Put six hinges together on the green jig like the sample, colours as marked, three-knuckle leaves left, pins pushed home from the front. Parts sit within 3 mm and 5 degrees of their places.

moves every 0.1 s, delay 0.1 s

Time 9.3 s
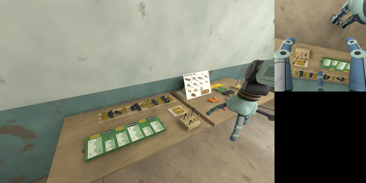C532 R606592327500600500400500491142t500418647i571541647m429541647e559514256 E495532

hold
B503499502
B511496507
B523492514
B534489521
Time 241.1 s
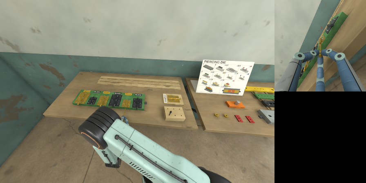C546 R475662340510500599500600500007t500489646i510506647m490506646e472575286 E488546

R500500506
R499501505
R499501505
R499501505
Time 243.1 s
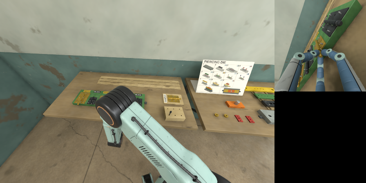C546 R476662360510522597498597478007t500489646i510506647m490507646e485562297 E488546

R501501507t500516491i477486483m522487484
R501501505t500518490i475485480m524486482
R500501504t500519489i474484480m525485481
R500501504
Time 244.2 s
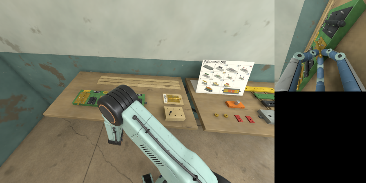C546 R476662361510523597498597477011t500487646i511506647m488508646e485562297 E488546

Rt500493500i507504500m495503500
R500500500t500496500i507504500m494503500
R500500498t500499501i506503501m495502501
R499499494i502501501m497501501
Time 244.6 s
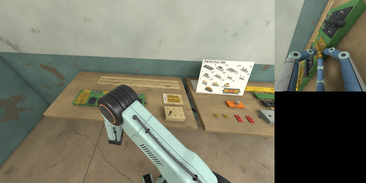C546 R477662361510523597498597477024t500481646i518510646m482511646e485562297 E488546

R499498489i499499501m501499501
R498497485i498499500
R498496485m502499500
R499497490
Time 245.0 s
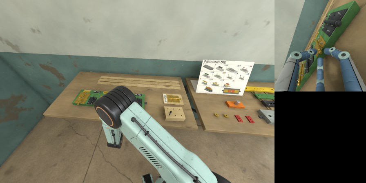C546 R476661356510523597498597477022t500482647i517510647m483510647e484561294 E488546

hold
hold
hold
R500495498
R502488496500502499500t500499500
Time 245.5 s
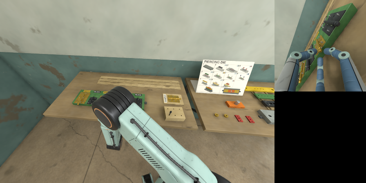C546 R476661355510523597498597477022t500482647i517510647m483510647e483560293 E488546

R509480494497510494500
R517475493493521489500
R527474493486532486500
R537478494479539485500
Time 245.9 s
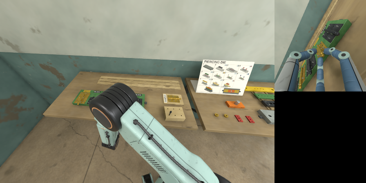C546 R482651352532527591503596471023t500481647i517510647m483510647e487550288 E488546

R542484496472542490500
R543489498468542497500
R544490500466540507500
R546491501468537517500
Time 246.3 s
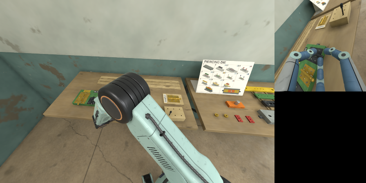C546 R501645349577549540485576436023t500481647i517510647m483510647e498544296 E488546

R550490501473534527500
R555489500480531536500
R560488498492526542500
R563489496504521543500
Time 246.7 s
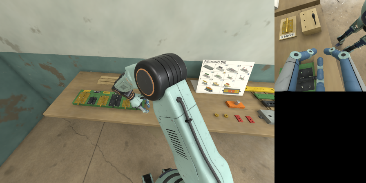C546 R522642347552584484430532436023t500481647i517510647m483510647e527530299 E488546

R565490494515517538500
R563493493520513528500
R556497494515508516500
R543501496506502505500
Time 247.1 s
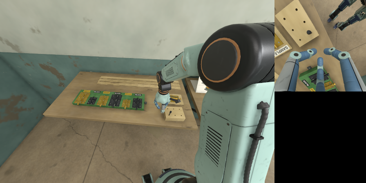C546 R548639346502600498409501458023t500481647i517510647m483510647e549516284 E488546

R527503499501500500500
R516503500
R507502499
R502501499
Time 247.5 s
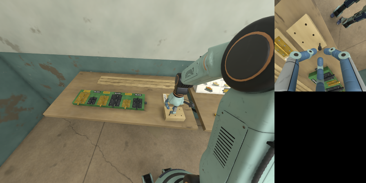C546 R559640345500600500409500459023t500481647i517510647m483510647e552516284 E488546

hold
hold
hold
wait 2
R499505500
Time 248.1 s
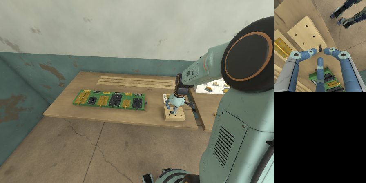C546 R559640345500600500409500459023t500481647i517510647m483510647e552516284 E488546

R499510501
R499513501
R500512500t500505500i496497500m504497500
R500509500
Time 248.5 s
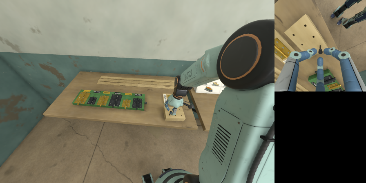C546 R559645345500600500409500459021t500481647i517510647m484509647e552518287 E488546

R500506500t500505500i496497500m505497500
Rt500505500i495498500m505497500
Rt500505500i495498500m505497500
R500500500t500505500i495498500m505497500
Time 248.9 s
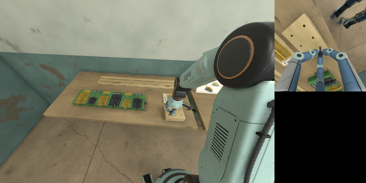C546 R559647345500600500409500459010t500487647i512507647m489506647e552518288 E488546

Rt500505497i494496496m507496496
Rt500512493i484490489m517491489
Rt500519487i475485481m525486480
R500499500t500520487i474486480m526486480
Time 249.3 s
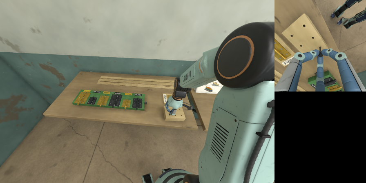C546 R559647345500600500409500459007t500489646i511506646m491505646e552518288 E488546

R500498500m525486481
R500495500m524486481
R500491500t500519489
R500485500
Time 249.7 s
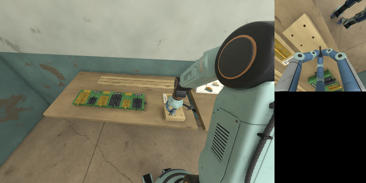C546 R559645345500600500409500459006t500489646i511506646m491505646e552517287 E488546

R500481500
R500477500
R500476500
R500486500
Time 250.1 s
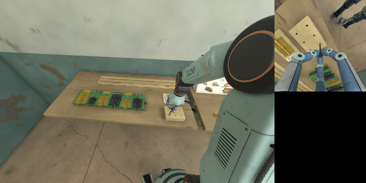C546 R559635345500600500409500459006t500489646i511506646m491505646e551514280 E488546

R500496500
hold
hold
R495497499
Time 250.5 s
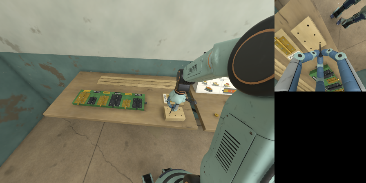C546 R559634345500600500409500459006t500489646i511506646m491505646e551514280 E488546

R489494499499499500500
R477495499498497498500
R465498499496494496500
R450502497494491492500
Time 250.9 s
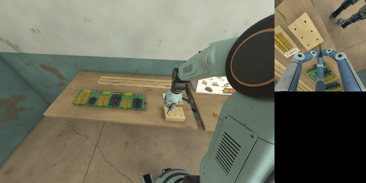C546 R550632344503600497411502455006t500489646i511506646m491505646e548514280 E488546

R439506497493488489500
R433509496493485486500
R432510495494484483500
R430510495497483480500
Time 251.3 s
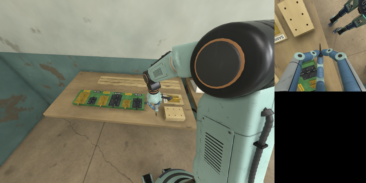C546 R523636342526596490424514437006t500489646i511506646m491505646e534520287 E488546

R430510494501482479500
R431511493506481478500
R431511493510480478500
R431511493515479479500
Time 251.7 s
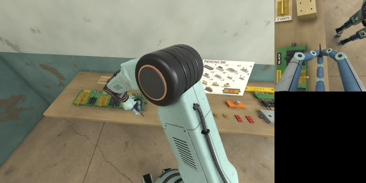C546 R494640340557582509454541421006t500489646i511506646m491505646e508532291 E488546

R432511492520479482500
R434511491524478485500
R435512492527477488500
R435512492529477493500
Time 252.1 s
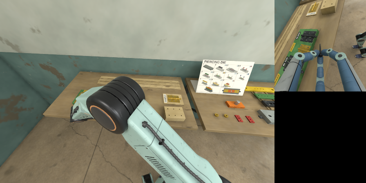C546 R465644338564556553492573432006t500489646i511506646m491505646e483549282 E488546

R435512493530476498500
R437512494529476502500
R436512494529476504500
R436512494527476507500
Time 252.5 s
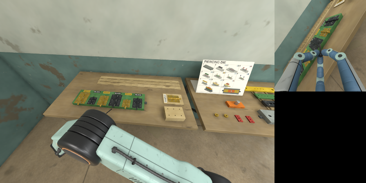C546 R436647336539524589508595470006t500489646i511506646m491505646e468567270 E488546

R437513495524477509500
R440517497518482508500
R445521499512487506500
R458525501506493503500
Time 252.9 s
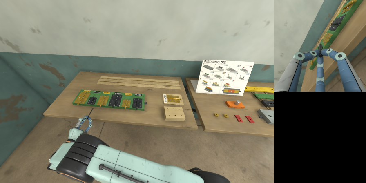C546 R408654333513501599501600499006t500489646i511506646m491505646e461591264 E488546

R472528504
R487523505
R497516505499499500500
R501508504
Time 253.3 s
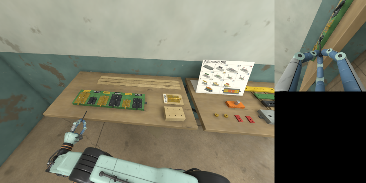C546 R400663334510499599500600501006t500489646i511506646m491505646e460608262 E488546

R501504503
hold
hold
hold
hold
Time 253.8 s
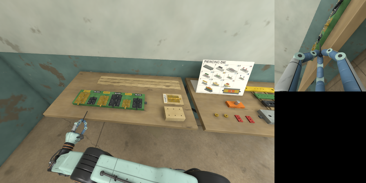C546 R400664334510500600500600500006t500489646i511506646m491505646e460608262 E488546

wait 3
R500499505
R501498512
R501497518
R501496520
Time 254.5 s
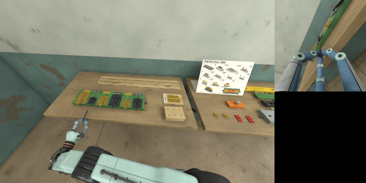C546 R401664338510500599500600500006t500489646i511506646m491505646e461608265 E488546

R501497520
R501497518
R501498514
R501499510
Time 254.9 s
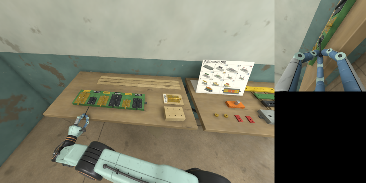C546 R401662346510500599500600500006t500489646i511506646m491505646e462609269 E488546

R500501507
R499501506
R499501505
R500501505t501518489i474486480
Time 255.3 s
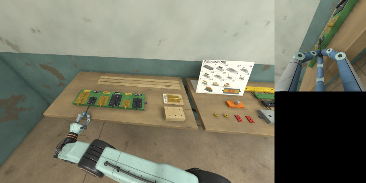C546 R401662349510500599500600500006t500489646i511506646m491505646e462611270 E488546

R500501505
R500500505
R500500503
R500500501
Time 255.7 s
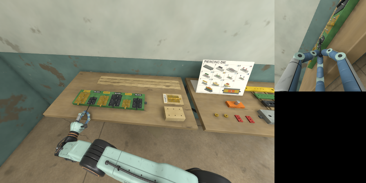C546 R401663351510500599500600500006t500489646i511506646m491505646e463612271 E488546

hold
hold
R500499503
R500499507
R501499510496500500500
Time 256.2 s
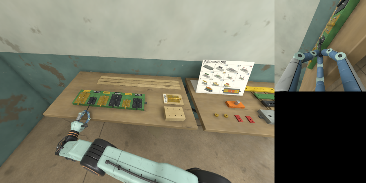C546 R401662353510500599500600500006t500489646i511506646m491505646e463612272 E488546

R501498513491500501500
R501497518487500501500
R501498521485500502500
R502499521488500501500
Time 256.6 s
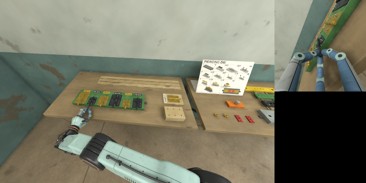C546 R401662360510517598498599483006t500490645i511506646m491505646e464604276 E488546

R502499520493500501500
R502501517
R501500513t501517490m525486480
R501501510
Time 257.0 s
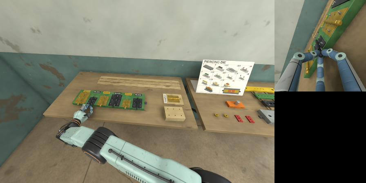C546 R402662367510522597498597478006t500490645i511506646m491506646e465603280 E488546

R501501507
R500500505
R500500503
Rt501516491
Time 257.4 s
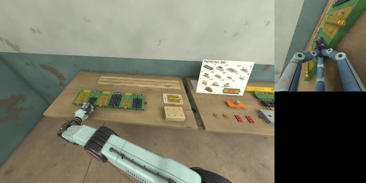C546 R402662369510522597498597478006t500490645i511506646m491506646e466604281 E488546

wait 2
Rt500509496i485492492m513492492
Rt500501500i499500500m501500500
Rt500498500i502501500m498501500
Rt500496500i503502500m497502500
Rt500494500i504502499m494503500
Rt500493500i504503499m493504500
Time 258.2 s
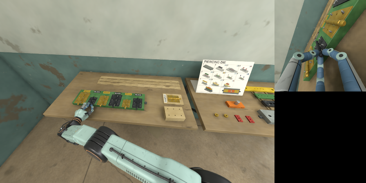C546 R402662369510523597498597478011t500487646i513508646m489507646e466604281 E488546

Rt500495501i505503500m492504501
Rt500498501
Ri501501501m494503502
Ri500500501
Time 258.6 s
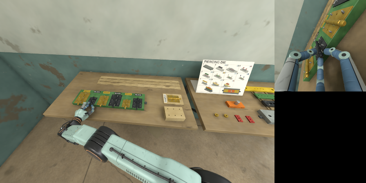C546 R402662369510523597498597477022t500481647i518510646m484510646e466604281 E488546

Rm495502502
R500501500
hold
R500500499m497501502
R499499497i499500500m498501502
R499498493
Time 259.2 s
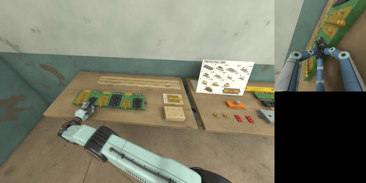C546 R402662368510523597498597477024t500481647i517510647m480511647e466603280 E488546

R499497488m503499499
R498496484
R498497486m503499499
R499499493
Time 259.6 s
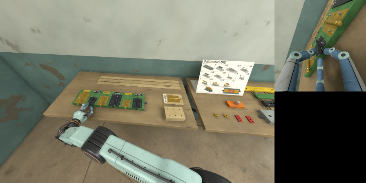C546 R401661363510523597498597478023t500481647i516510647m482510647e465600278 E488546

hold
hold
R500497499t500488500i510505500m491505500
R500493497499500500500t500476500i520511500m480511500
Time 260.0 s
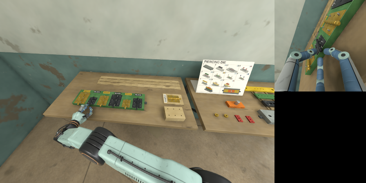C546 R401660362510523597498597477025t500479647i518511647m482511647e465599278 E488546

R500486494496500500500t500467500i529517500m471517500
R499480492493500501500t500474500i524514500
R499472489490500501500
R499467487487500501500
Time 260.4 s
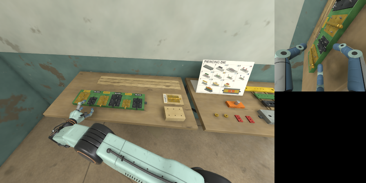C546 R401652358509532594497595469089t500446647i545526647m455526647e465586277 E488546

R498464486485500502500
R498465487485500502500
R499469489488500501500
R499476492491500500500
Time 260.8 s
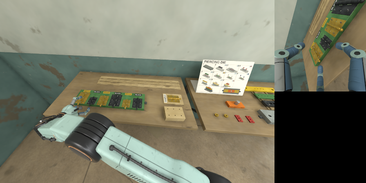C546 R400638353508550586495587450093t500445647i547528647m453527647e470568275 E488546

R499484495495501500500
R500490497497501500500
R500496499
hold
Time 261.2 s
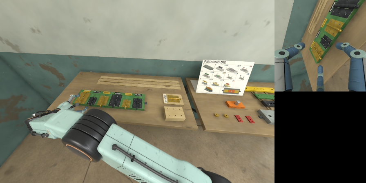C546 R400633351509555583495584446093t500445647i547528647m453527647e471564275 E488546

R500500500
hold
hold
hold
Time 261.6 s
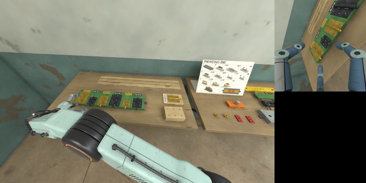C546 R400633351509554583495584446093t500445647i547528647m453527647e471564275 E488546

hold
hold
hold
hold
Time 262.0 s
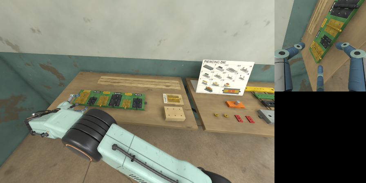C546 R400633351509554583495584446093t500445647i547528647m453527647e471564275 E488546

done
